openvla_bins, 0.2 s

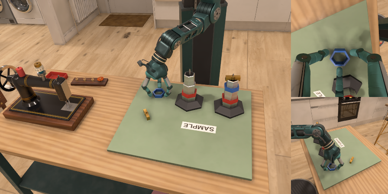R 59 -27 1089, 10 76 64, 92 -31 23, 63, tips 0 -40 152, 35 20 152, -34 20 152. Base. Camera 713, -11 -76 -64

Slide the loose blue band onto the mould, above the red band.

128 129 129 128 128 128 110 128 128 128 128 128 128 128 128 128 128 128 128
